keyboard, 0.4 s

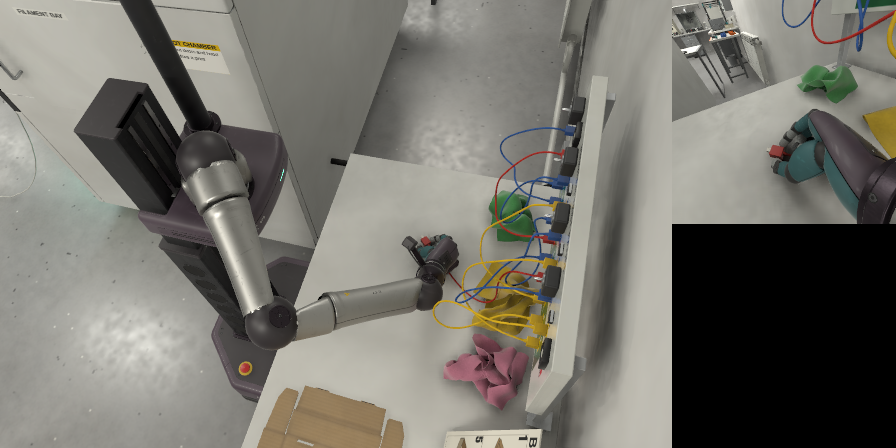R 50 1262 676, -35 71 61, 87 0 49, 11, tips 16 28 124, 16 64 126, 6 44 74, -10 40 66, -21 39 59. Base. Camera 1276, -12 85 51, 99 14 0

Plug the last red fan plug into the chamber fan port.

> r7 x11 thumb 1 4 -1 index 1 -6 -2
